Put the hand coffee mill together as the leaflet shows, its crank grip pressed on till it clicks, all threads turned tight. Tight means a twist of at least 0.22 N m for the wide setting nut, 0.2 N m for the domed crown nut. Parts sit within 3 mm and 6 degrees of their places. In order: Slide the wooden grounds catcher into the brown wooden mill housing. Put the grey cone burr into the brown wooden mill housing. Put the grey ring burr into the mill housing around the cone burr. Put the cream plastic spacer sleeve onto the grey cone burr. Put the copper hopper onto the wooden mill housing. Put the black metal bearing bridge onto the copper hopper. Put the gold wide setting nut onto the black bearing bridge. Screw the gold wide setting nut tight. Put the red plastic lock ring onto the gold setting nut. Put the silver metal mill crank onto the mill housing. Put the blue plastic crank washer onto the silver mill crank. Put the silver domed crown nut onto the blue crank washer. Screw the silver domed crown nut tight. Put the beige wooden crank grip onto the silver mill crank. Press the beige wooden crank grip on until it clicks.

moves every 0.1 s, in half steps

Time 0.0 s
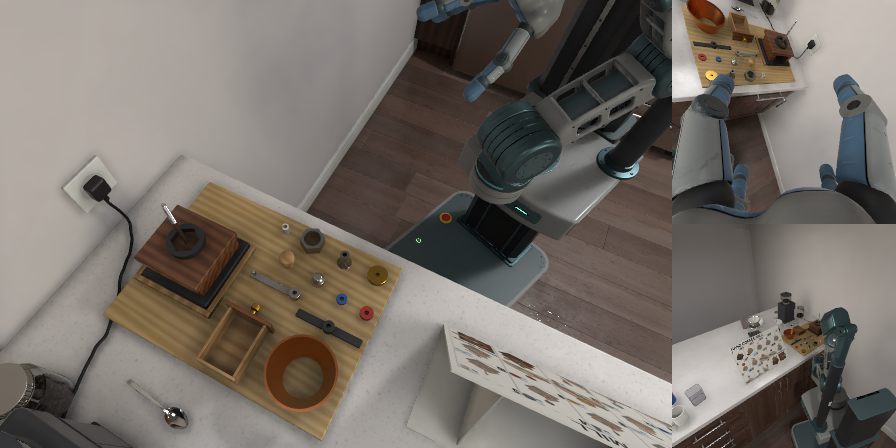C560 R549613395425565488485501599160t500407658i593500658m500593658r407500658e640621401

hold
R499500497500498500500
R496500485501492498500
R491498466503480497500
R486498443506466496500
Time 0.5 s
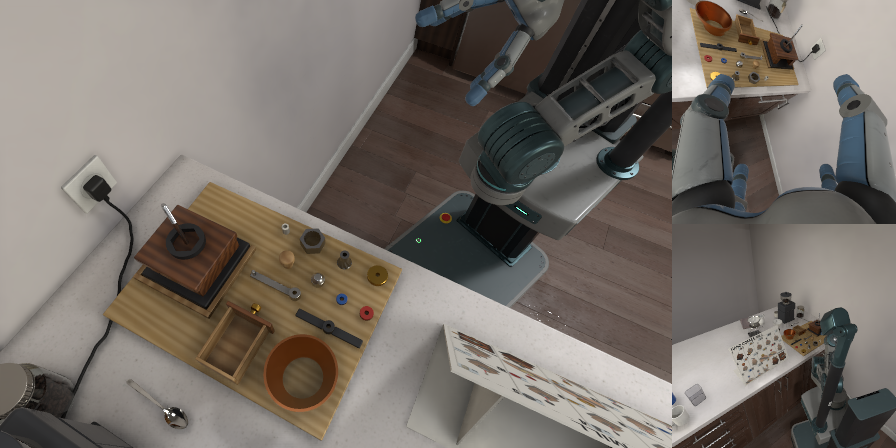C560 R548613392426566484479500598160t500407658i593500658m500593658r407500658e639620404

R484498421509454495500e467482551
R490500397511444494500e455480557
R505502375515434496500e441476559
R525506358516424498500e426474564
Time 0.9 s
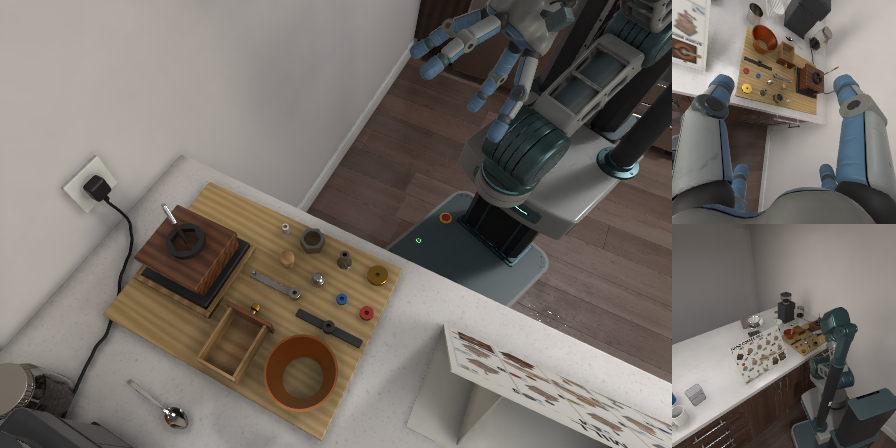C560 R547613370440571464443494582160t500407658i593500658m500593658r407500658e630615414

R552510348516416498500e412474557
R582514348516412498500e401474546
R611516357515410500500e395474530
R635520376515412500500e394476517
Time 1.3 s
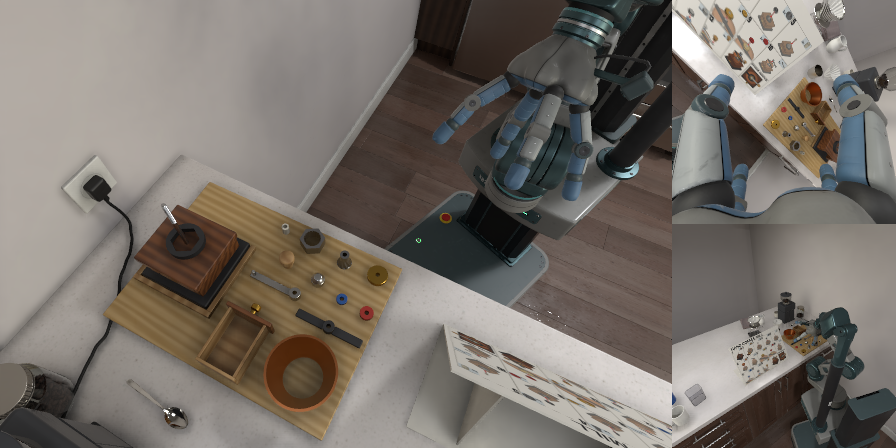C560 R563616338469578445407486533160t500407658i593500658m500593658r407500658e612608422

R650524402514414502500e399480501
R652524432514420502500e405478489
R646522455512428503500
R628520478510438502500
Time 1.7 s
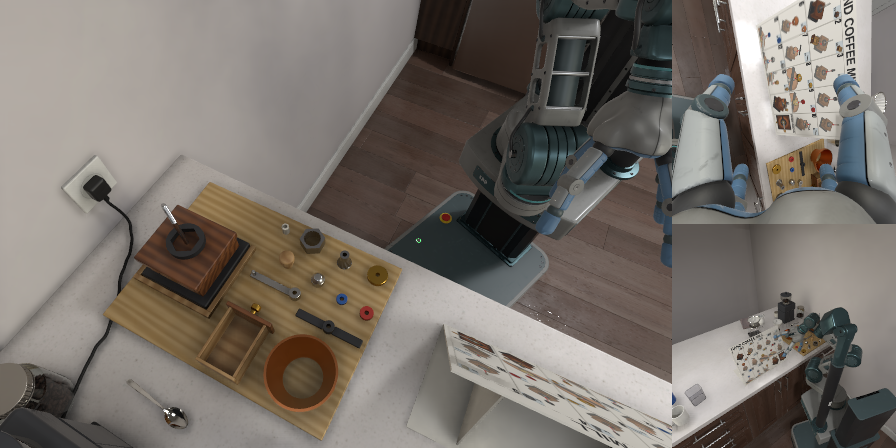C560 R594621322499584446404483476160t500407658i593500658m500593658r407500658e597603419

R608516493506448501500
R578512501504462500500
R546508505503478499500
R521504503
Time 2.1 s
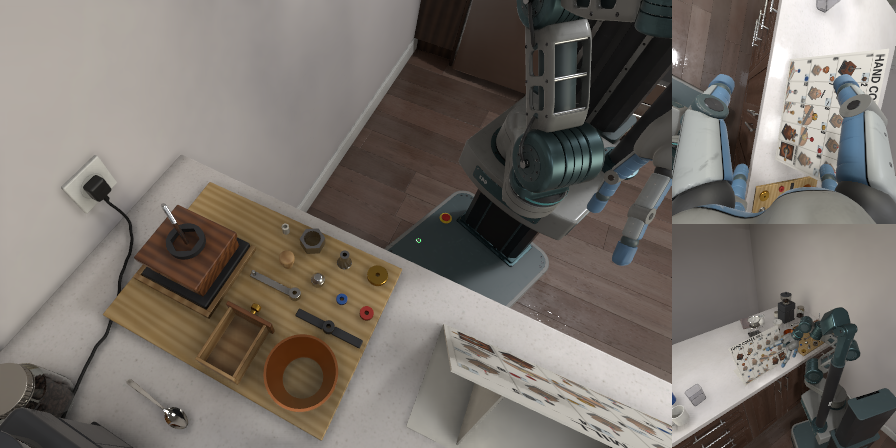C560 R612624321512586451415483450160t500407658i593500658m500593658r407500658e589602415

hold
hold
hold
B499500498
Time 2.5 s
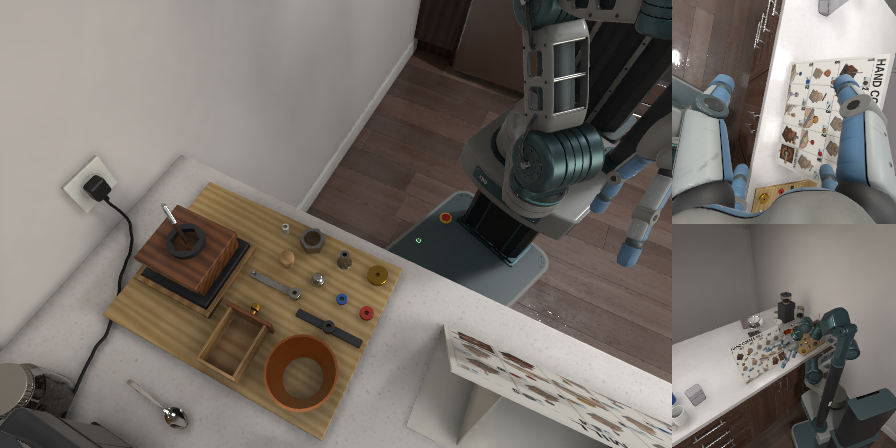C560 R613624321513586451415484449160t500407658i593500658m500593658r407500658e588602415

B498500492
B495500481
B492500470
R499500502 B490500461
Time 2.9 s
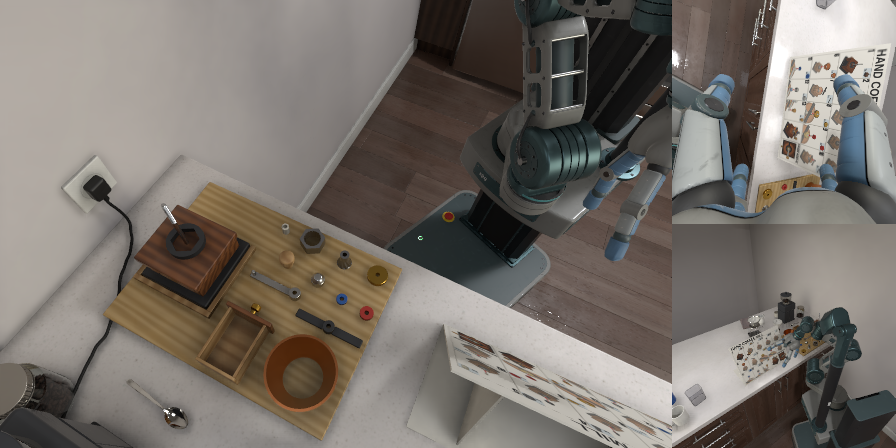C560 R609624323510586451413484454160t500407658i593500658m500593658r407500658e589602418

B488501452
R497500501 B485501444
B483501438
B481501433
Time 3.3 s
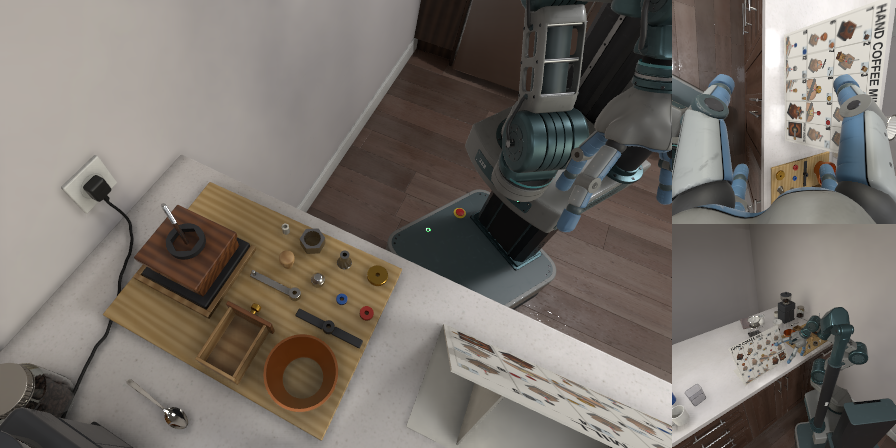C560 R597624331502586450406484469160t500407658i593500658m500593658r407500658e593602427

B480501427
B480502424
B479502421
B478502421
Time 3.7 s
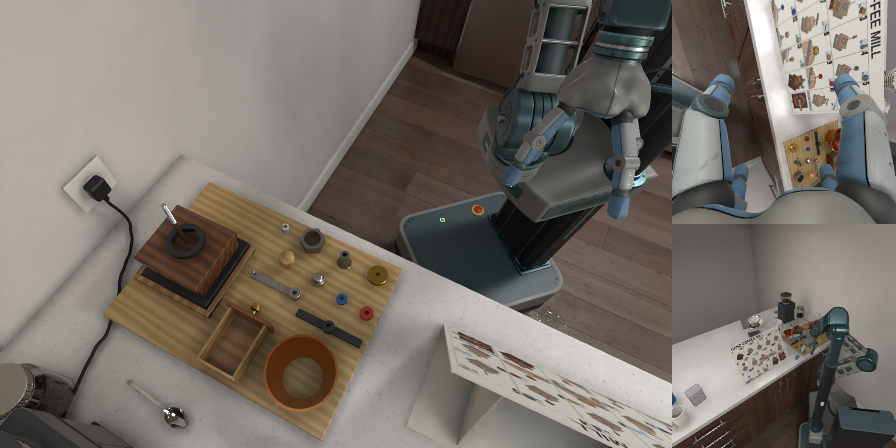C560 R584624344490586451402484491160t500407658i593500658m500593658r407500658e602602439

B479502423
B480502424
B480502427
B481501432
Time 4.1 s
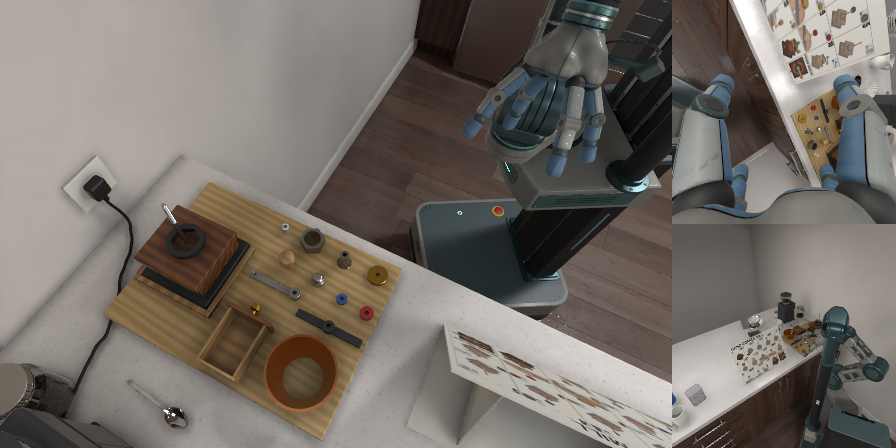C560 R574625361479586454402484515160t500407658i593500658m500593658r407500658e614602449

B483501439
B485501444
B487501451
B489501460
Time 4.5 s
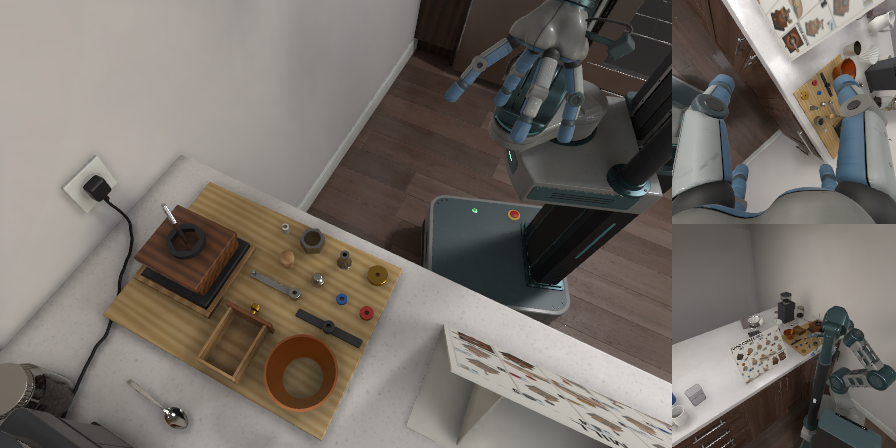C560 R570624373472586458406484530160t500407658i593500658m500593658r407500658e624602454

B492501470
B495501480
B497500490
R501500498 B502500499
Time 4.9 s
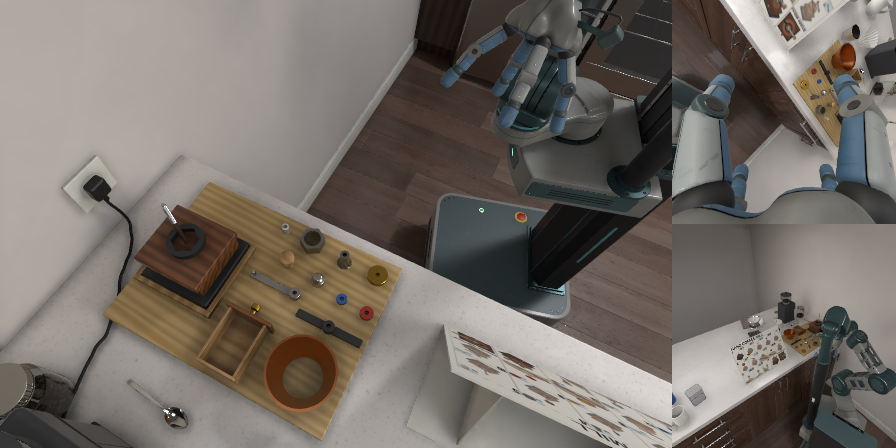C560 R569624380469586461409484537160t500407658i593500658m500593658r407500658e628602455

B510500506
B519501512
B529501517
B537501520
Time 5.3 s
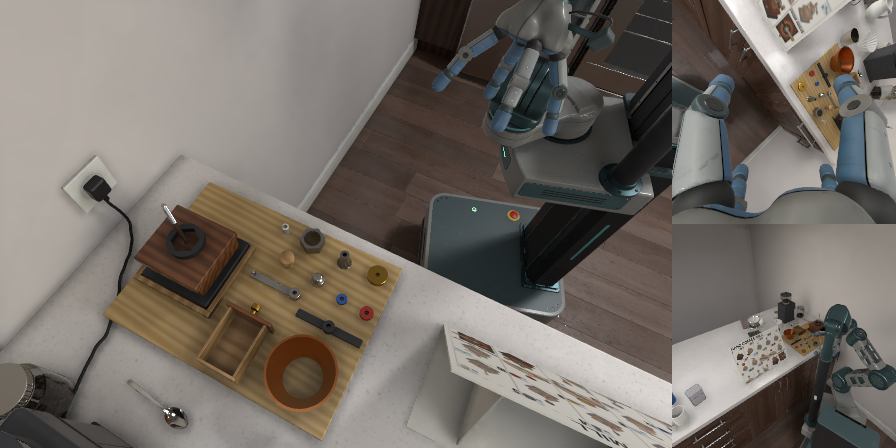C560 R565624378470586460408484534160t500407658i593500658m500593658r407500658e620602455

B545501525
R498500499 B552502531
R498500499501498498500 B558502536
B562502538
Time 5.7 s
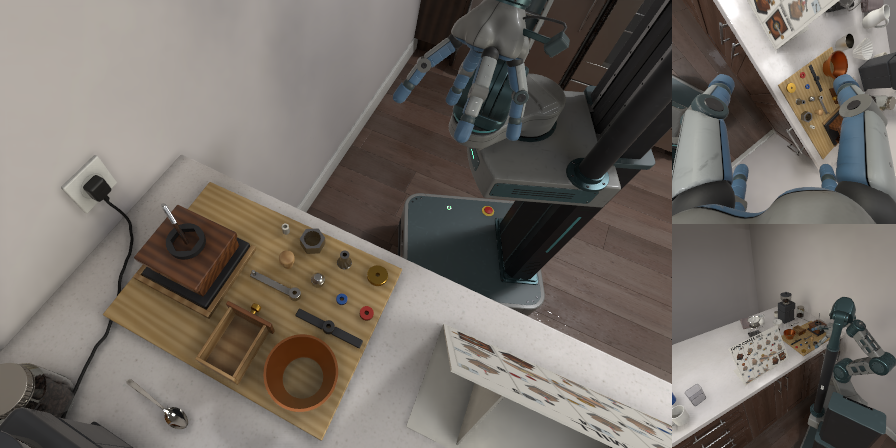C560 R549624373474586457405484526160t500407658i593500658m500593658r407500658e595602456

R500500500500500500500 B566502540
R501500498 B568503543
B568503544
B567503542
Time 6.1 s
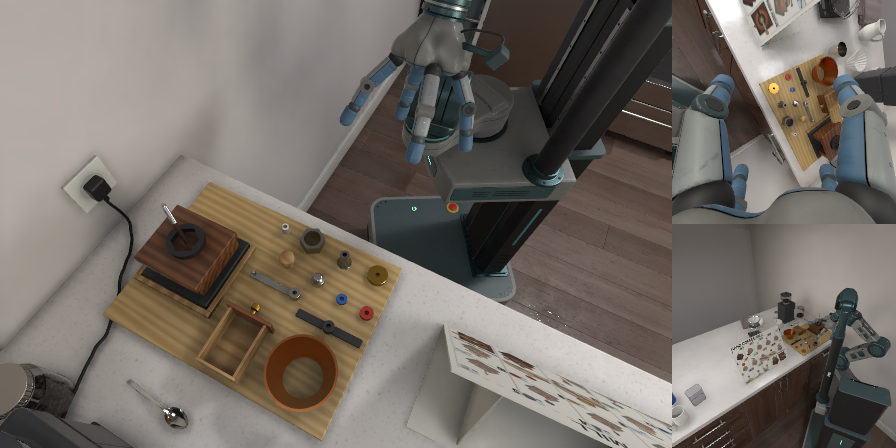C560 R529624364480587454402484513160t500407658i593500658m500593658r407500658e563602452

B564502539
B561502537
B556502535
B550502532
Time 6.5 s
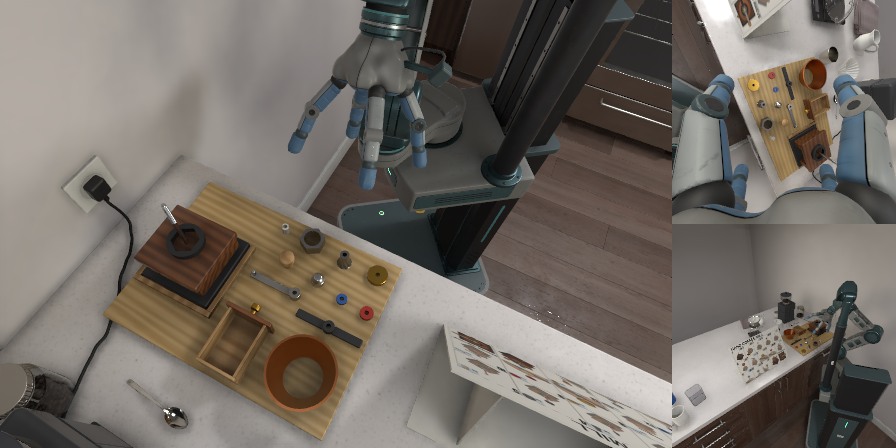C560 R508624352486587452401484500160t500407658i593500658m500593658r407500658e535602445

B542501527
B534501521
B526501516
R501500503 B517501510
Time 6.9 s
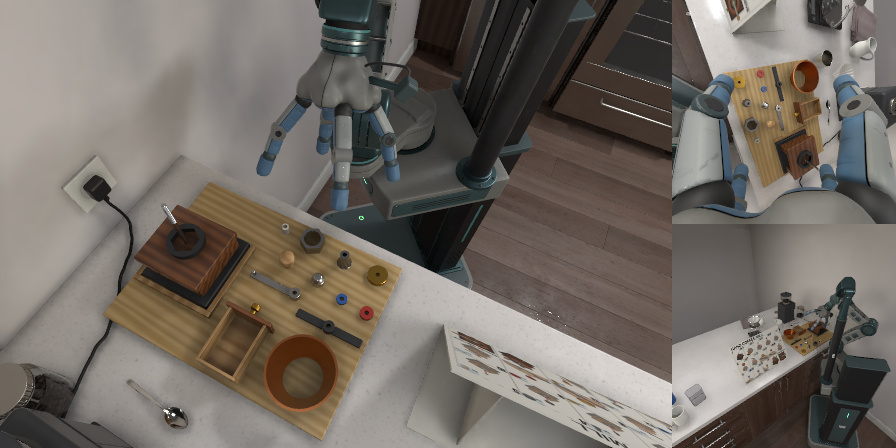C560 R500624345490587451401484493160t500407658i593500658m500593658r407500658e519602439

hold
hold
hold
hold
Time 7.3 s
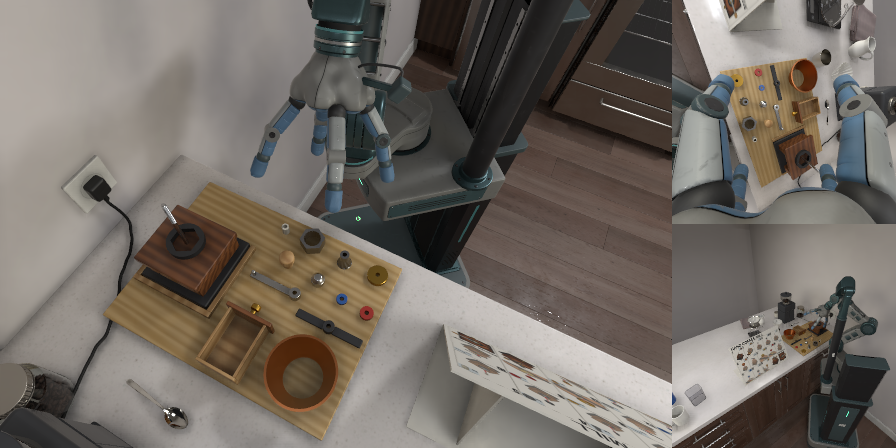C560 R498624344490587451402484493160t500407658i593500658m500593658r407500658e517602439

R498500499
hold
hold
hold
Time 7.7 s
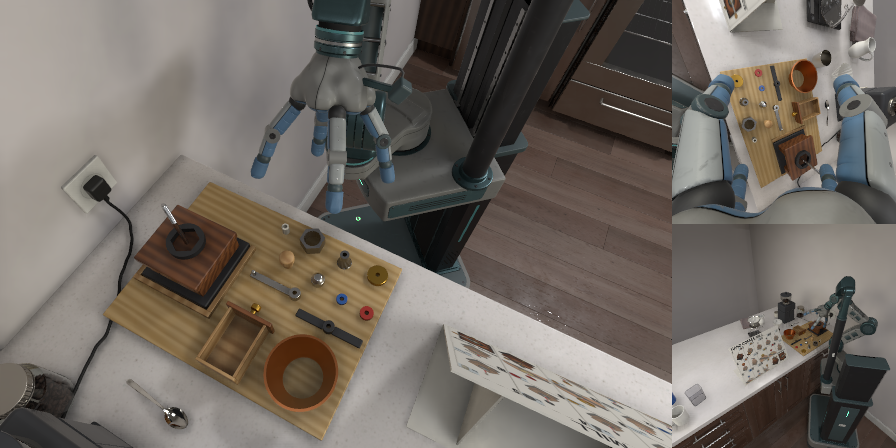C560 R498624344490587451402484492160t500407658i593500658m500593658r407500658e517602438

hold
R478536480499496506500t500511500i490500500m500490500r510500500
R458572457500492511500t500512500i488500500m500488500r512500500
R447588446501490513500t500511500i489500500m500489500r511500500
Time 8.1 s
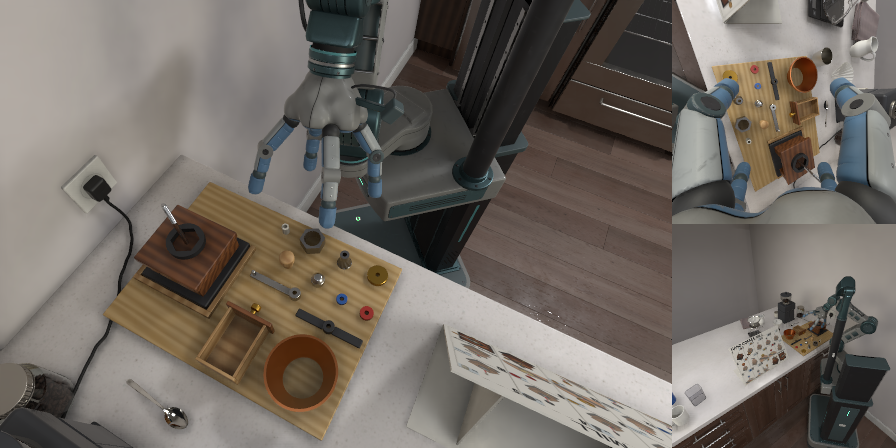C560 R494632339488586451403480489151t500416658i586500658m500586658r415500658e515600438

R447586446500490515500t500511499i490500499m500490499r510500499
R449586447500490515500t500511500i489500500m500489500r511500500
R446586448498490514500t500511500i489500500m500489500r511500500
R446586448498490514500t500512500i489500500m500489500r511500500
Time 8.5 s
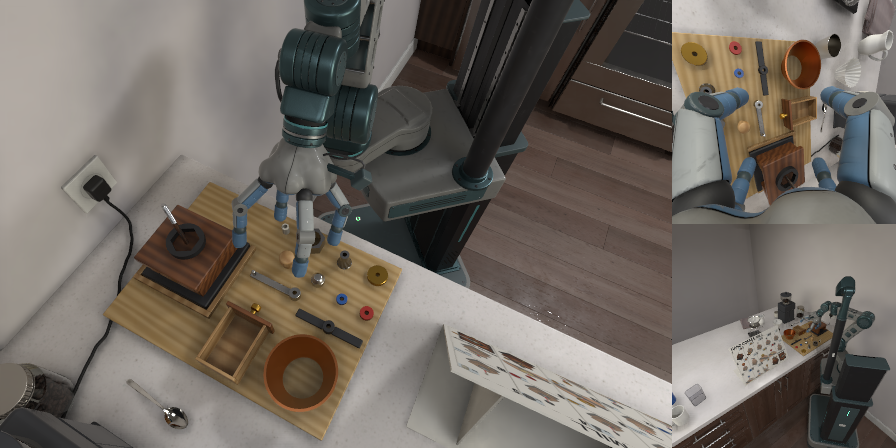C560 R483650328483585451406471482125t500429658i573500658m500573658r427500658e513593430

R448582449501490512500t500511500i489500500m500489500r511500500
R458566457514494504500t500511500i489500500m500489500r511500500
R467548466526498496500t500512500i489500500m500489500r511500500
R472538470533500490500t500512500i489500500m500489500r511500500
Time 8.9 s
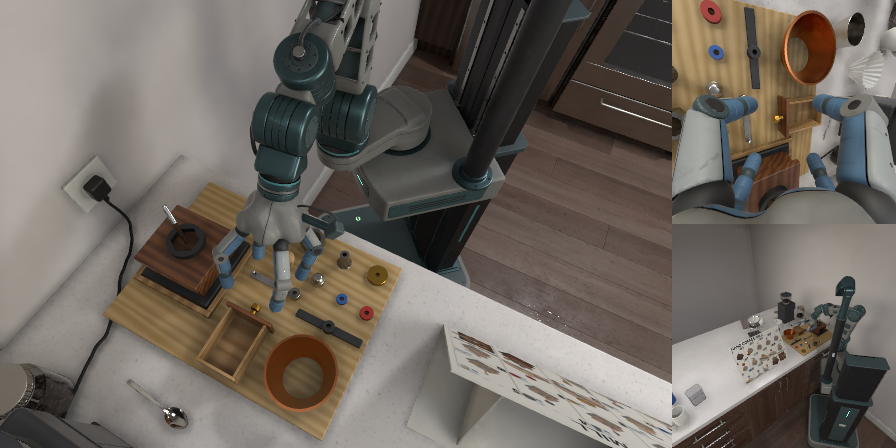C560 R473664319483590459408471475097t500444658i560500658m500560658r440500658e509587412

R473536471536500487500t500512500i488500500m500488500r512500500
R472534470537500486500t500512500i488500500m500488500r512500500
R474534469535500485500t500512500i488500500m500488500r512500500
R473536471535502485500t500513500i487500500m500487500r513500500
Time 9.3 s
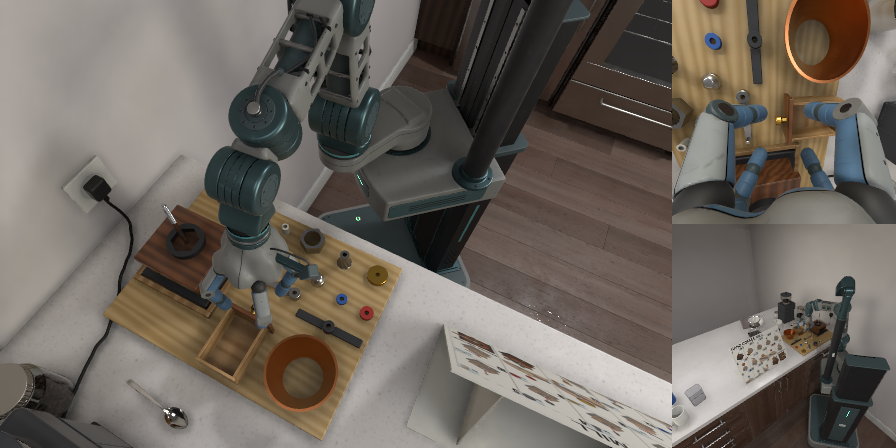C560 R468672314493599484406489469068t500459658i546500658m500546658r454500658e500587388

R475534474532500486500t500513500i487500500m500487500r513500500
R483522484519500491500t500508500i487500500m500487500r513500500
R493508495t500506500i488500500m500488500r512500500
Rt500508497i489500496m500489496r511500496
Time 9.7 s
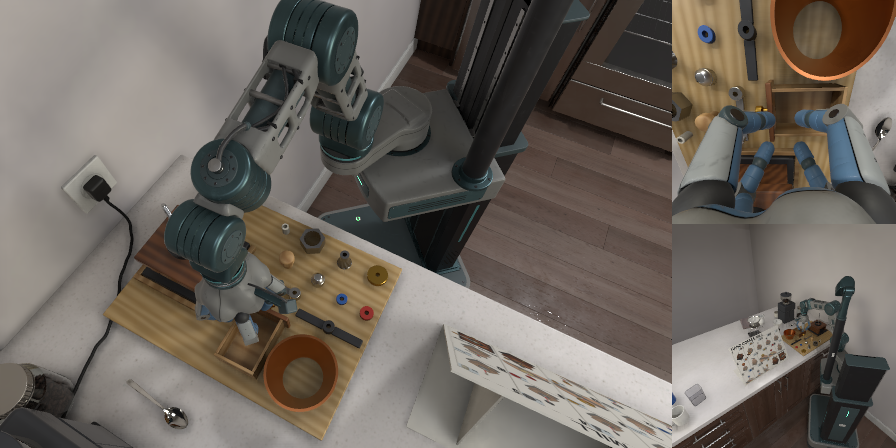C560 R465677311501600500405501468041t500472658i531500658m500531658r469500658e494593374

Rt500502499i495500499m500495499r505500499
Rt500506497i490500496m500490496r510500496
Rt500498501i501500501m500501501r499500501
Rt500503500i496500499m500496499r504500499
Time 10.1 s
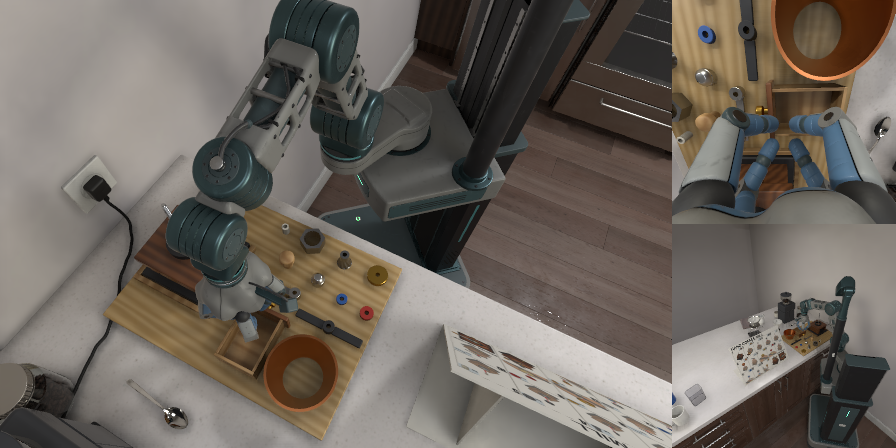C560 R465677311500600500405500468026t500477656i522500655m500522655r478500655e495592374

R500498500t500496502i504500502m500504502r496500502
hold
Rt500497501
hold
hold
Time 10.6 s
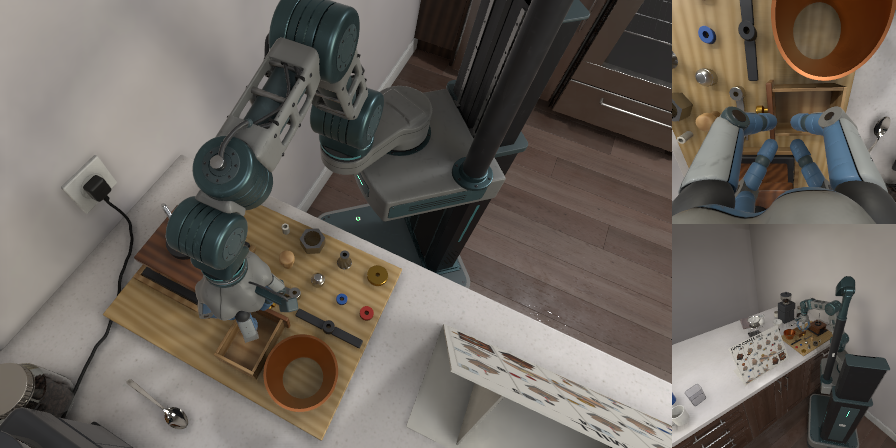C560 R465677311500600499405500468033t500474657i526500657m500526657r474500657e495592374

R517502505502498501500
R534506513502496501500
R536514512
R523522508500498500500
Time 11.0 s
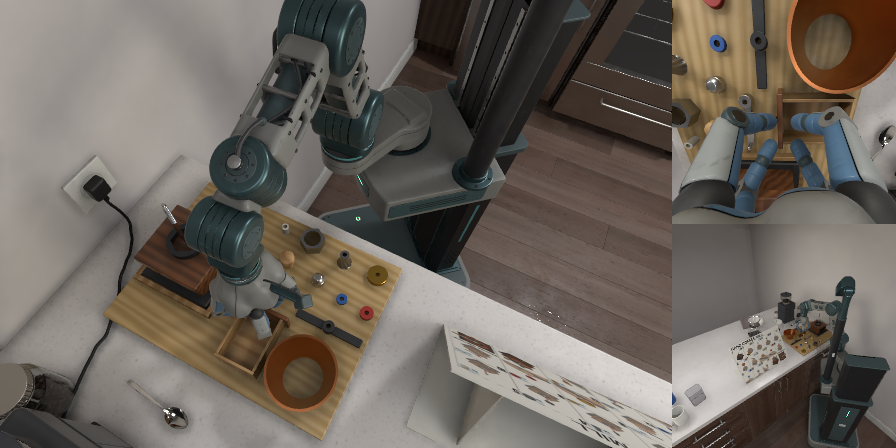C560 R470678312500600500406500467033t500474657i526500657m500526657r474500657e497591376

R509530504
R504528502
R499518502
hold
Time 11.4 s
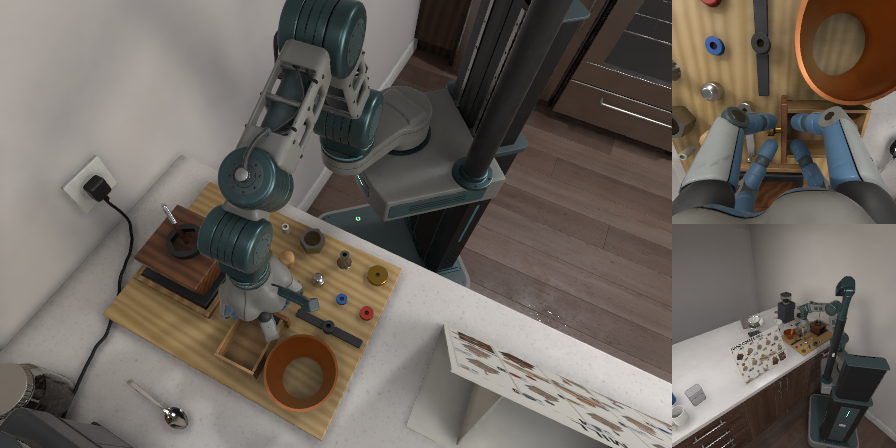C560 R471683313500600500406500466033t500474657i526500657m500526657r474500657e497591375

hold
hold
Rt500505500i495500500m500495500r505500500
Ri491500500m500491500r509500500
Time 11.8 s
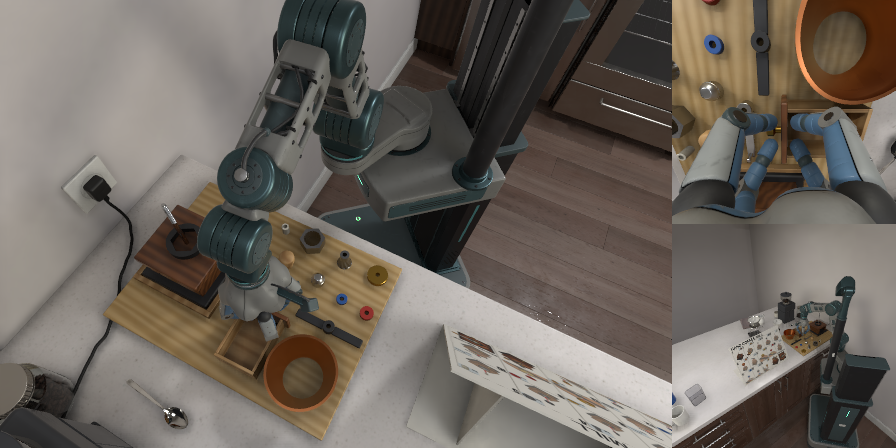C560 R471684313500600500406500466029t500476658i524500657m500524657r476500657e497591375

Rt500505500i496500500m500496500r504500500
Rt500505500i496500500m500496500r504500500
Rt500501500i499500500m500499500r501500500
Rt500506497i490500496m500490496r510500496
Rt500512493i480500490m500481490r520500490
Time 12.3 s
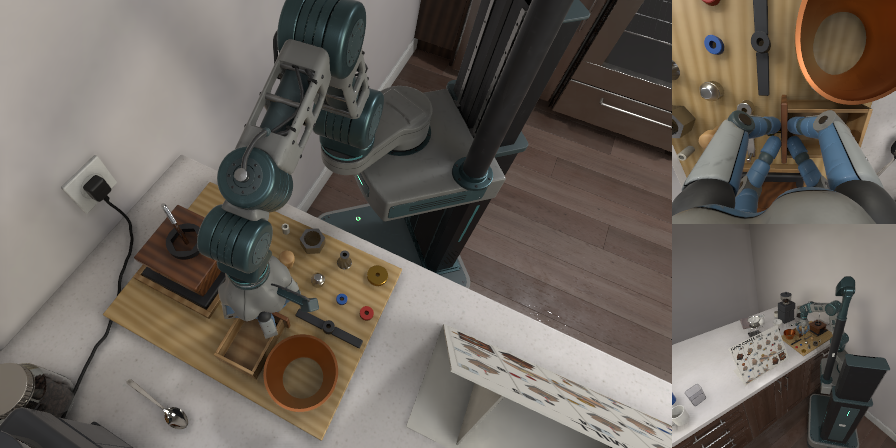C560 R471683313500600500406500466019t500481657i519500657m500519657r481500657e497591375

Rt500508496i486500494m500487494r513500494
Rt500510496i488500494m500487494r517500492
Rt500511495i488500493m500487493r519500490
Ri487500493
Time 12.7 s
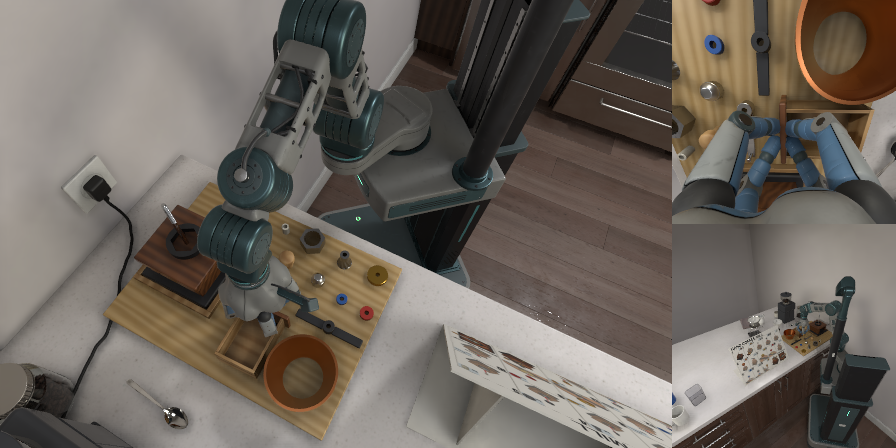C560 R471684313500600500406500466013t500482656i514500656m500514656r483500657e497591375

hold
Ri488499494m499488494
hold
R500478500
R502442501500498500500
